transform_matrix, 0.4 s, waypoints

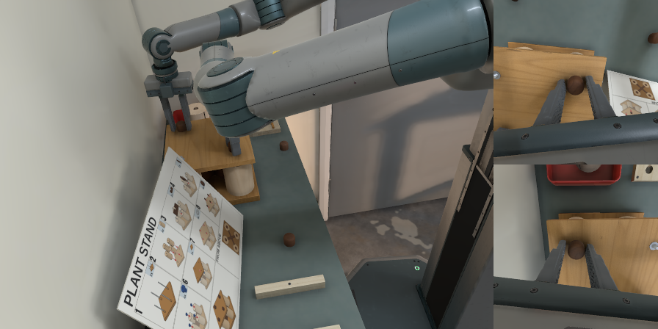R 718 -272 177, 0 0 -100, -100 2 0, 38. L 551 -145 176, 0 0 -100, -37 93 0, 39. Base. Camera 434 669 768, 8 -77 -63, -99 -1 -12
right matrix: -0.024 -1.000 0.000 0.718 -1.000 0.024 0.000 -0.272 0.000 0.000 -1.000 0.177; gripper: 0.038
left matrix: -0.928 -0.372 -0.004 0.551 -0.372 0.928 -0.001 -0.145 0.004 0.000 -1.000 0.176; gripper: 0.039
base: 0.000 0.000 0.000

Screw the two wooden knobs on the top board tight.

right matrix: 0.852 -0.523 0.001 0.718 -0.523 -0.852 -0.002 -0.272 0.002 0.001 -1.000 0.177
left matrix: -0.145 -0.989 -0.002 0.551 -0.989 0.145 -0.004 -0.145 0.005 0.002 -1.000 0.176
